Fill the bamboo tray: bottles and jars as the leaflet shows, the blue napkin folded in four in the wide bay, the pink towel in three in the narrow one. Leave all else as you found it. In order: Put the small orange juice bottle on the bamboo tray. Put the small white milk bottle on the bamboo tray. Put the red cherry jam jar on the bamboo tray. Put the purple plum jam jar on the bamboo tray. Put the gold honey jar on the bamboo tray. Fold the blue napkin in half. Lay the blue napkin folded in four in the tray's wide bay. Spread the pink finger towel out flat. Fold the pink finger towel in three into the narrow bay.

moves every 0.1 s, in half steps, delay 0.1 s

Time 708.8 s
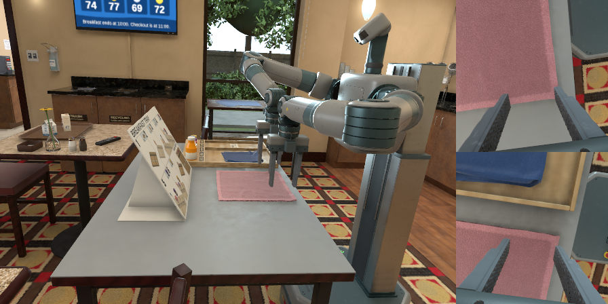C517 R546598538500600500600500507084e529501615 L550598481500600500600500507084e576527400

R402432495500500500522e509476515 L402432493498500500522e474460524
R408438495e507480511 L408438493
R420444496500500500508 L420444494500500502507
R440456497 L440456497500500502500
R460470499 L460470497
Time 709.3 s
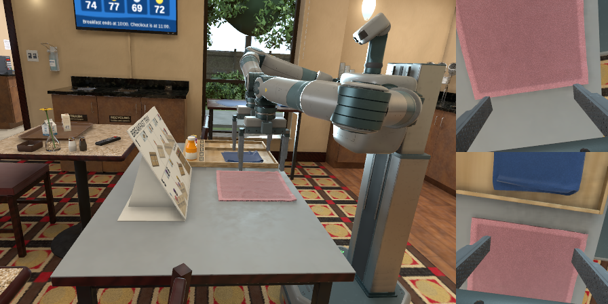C517 R526584536501600500600499507128e531496618 L530584479500600500600500507128e571519405

R480484500 L480484500
hold
L500496502
hold
hold
R498510502500500502488 L498510502500500500489
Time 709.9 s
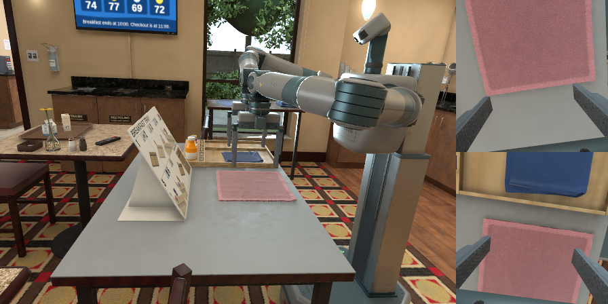C517 R522582536500600500600500507128e531495618 L526582479500600500600500507128e570517406

R494526502500500502460 L494524500500500500460
R486556499500500500466 L486554497500500500460
R478580498500500500460 L478580494500500500460
R474600498 L475598492500500500462
R474604498498500500487e483566485 L473602492500502500484
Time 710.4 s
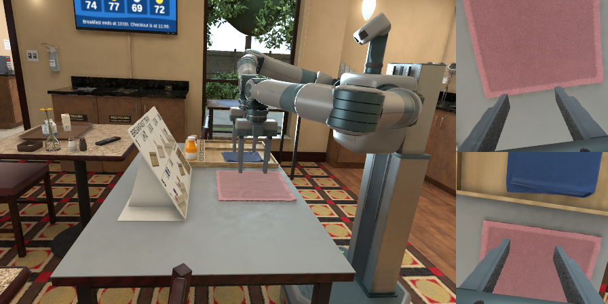C517 R520590536500600501600500507053e529500617 L524590478500600500600500507056e569522407

R482592501 L480590495e494542506
R490572501 L488572497
R496552502 L496552500
R500536502 L500536500
R500522502 L502522500
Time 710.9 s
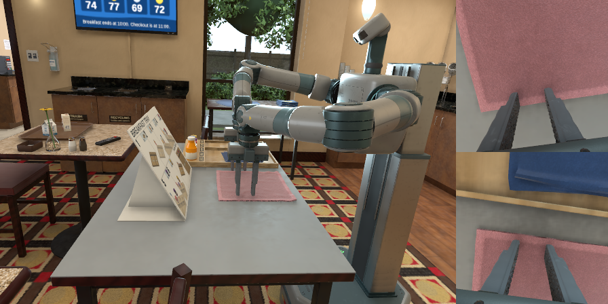C517 R516607535501600500600499507040e527512614 L520607477501600500600499507040e568531408

R502510502500500502460 L502510502500500502460
R502506502 L502504502
L502506502
hold
L500504500
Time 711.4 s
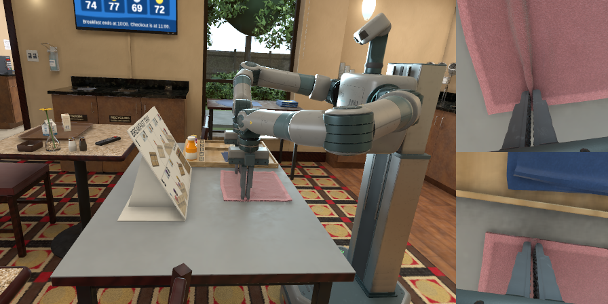C517 R516611535500600500600500507005e526513614 L520611477500600500600500507005e568532408

R500504502 L500502500
R502502502 L500500500
R502490502 L500488500
R502474502 L502474500
R502446502 L502446502
R502420502 L504420502
R504392502 L504392502
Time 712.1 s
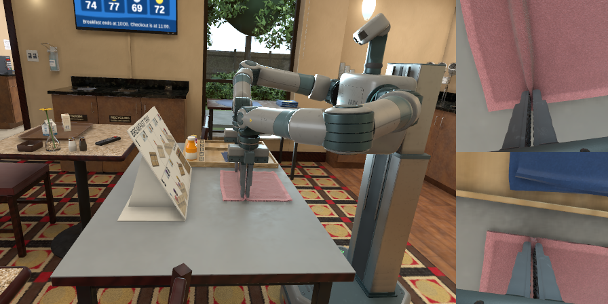C517 R515608535500600500600500507005e527511615 L519608477500600500600500507005e568531407

R502376502 L502376502e498438506
R502366502500504498500 L496366504498502498500e493432512
R504366504500508498500 L488364505498506498500e491432515
R508372505500518500500 L471372510500518498500e482438527
R512384507500528500500 L451382512500530500500
